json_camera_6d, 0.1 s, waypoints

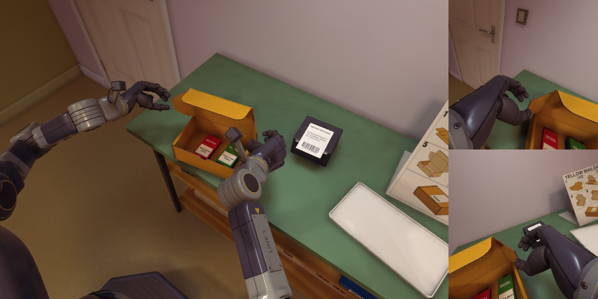R 94 -26 782, -18 -26 95, 94 -34 8, 23, tips 15 28 124, 24 66 125, 6 66 125, -10 40 66, -21 39 60. L -176 -142 876, 79 21 58, 16 85 -51, 23, tips 15 -28 125, 24 -66 125, 6 -66 125, -10 -40 66, -22 -39 59. Base. Camera 1598, -3 -60 -80
{"right": {"position": [0.094, -0.026, 0.782], "rotation": [-0.300, -0.904, -0.306, 0.937, -0.339, 0.083], "gripper": 0.023, "thumb": [0.015, 0.028, 0.124], "index": [0.024, 0.066, 0.125], "middle": [0.006, 0.066, 0.125], "ring": [-0.010, 0.040, 0.066], "little": [-0.021, 0.039, 0.060]}, "left": {"position": [-0.176, -0.142, 0.876], "rotation": [0.598, -0.492, -0.633, 0.156, 0.846, -0.510], "gripper": 0.023, "thumb": [0.015, -0.028, 0.125], "index": [0.024, -0.066, 0.125], "middle": [0.006, -0.066, 0.125], "ring": [-0.010, -0.040, 0.066], "little": [-0.022, -0.039, 0.059]}, "base": [0.000, 0.000, 0.000]}

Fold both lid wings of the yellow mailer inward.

{"right": {"position": [0.094, -0.038, 0.791], "rotation": [-0.299, -0.901, -0.316, 0.938, -0.337, 0.075], "gripper": 0.014, "thumb": [0.015, 0.032, 0.124], "index": [0.024, 0.061, 0.125], "middle": [0.006, 0.061, 0.125], "ring": [-0.010, 0.041, 0.065], "little": [-0.021, 0.039, 0.060]}, "left": {"position": [-0.161, -0.147, 0.879], "rotation": [0.598, -0.492, -0.633, 0.156, 0.846, -0.510], "gripper": 0.013, "thumb": [0.015, -0.034, 0.125], "index": [0.024, -0.062, 0.125], "middle": [0.006, -0.061, 0.125], "ring": [-0.010, -0.042, 0.065], "little": [-0.021, -0.039, 0.059]}, "base": [0.000, 0.000, 0.000]}
